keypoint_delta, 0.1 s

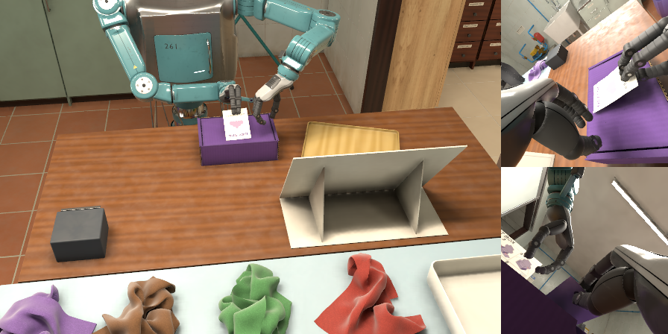R -44 915 1388, 12 26 -96, 3 -97 -25, 0, tips 15 43 123, 19 53 125, 4 52 125. L 48 893 1328, 0 100 0, 82 0 57, 24, tips 15 -27 124, 21 -66 125, 4 -67 125. Base. Camera 1866, 0 63 77, 100 0 0

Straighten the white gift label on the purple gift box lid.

R500507503499500500499500500t502514494i500487494m500493497 L482504493505500501496500498t500500500i500500500m500500500 B500500500
